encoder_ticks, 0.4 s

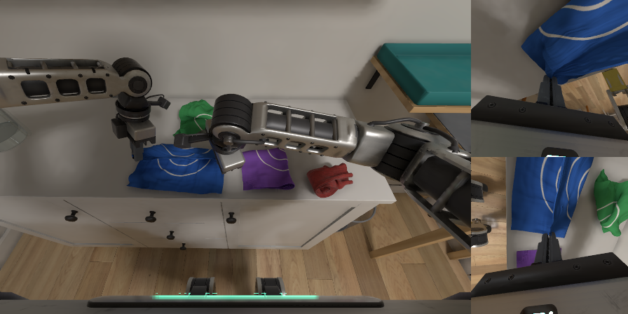R joints 59 14 -79 106 -134 89 152, 403 40 872, 29 16 -94, 87 37 33, 2. L joints 87 42 -107 92 88 -91 3, 420 263 865, -24 26 -94, -74 -67 0, 2. Torso joints 421. Base. Head 0 54. Camera 113 0 1284, 58 0 -81, 0 -100 0
2725,2213,1149,3252,519,3059,3772,2,3038,2526,826,3097,3050,1008,2080,2,421,0,0,2048,2048,2666

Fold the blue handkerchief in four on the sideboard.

2698,2192,1092,3287,428,3096,3848,0,3016,2537,810,3138,3028,1012,2114,0,421,0,0,2048,2049,2666
